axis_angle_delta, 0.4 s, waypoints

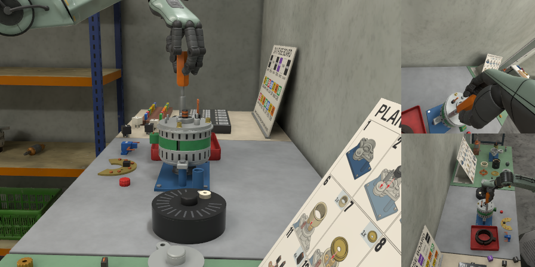R 623 -129 256, 0 0 -100, 14 -99 0, 34, tips 20 30 149, 31 83 150, 8 82 150, -13 48 80. Base. Camera 238 -950 323, 45 86 -25, 89 -46 2

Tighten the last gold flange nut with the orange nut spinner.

position: 0.1 0.0 -0.1; rotation: 0.00 0.00 1.00 10.7; thumb: -0.1 0.0 -0.1; index: 0.0 0.0 0.0; middle: 0.0 0.0 0.0; ring: 0.0 0.0 0.0
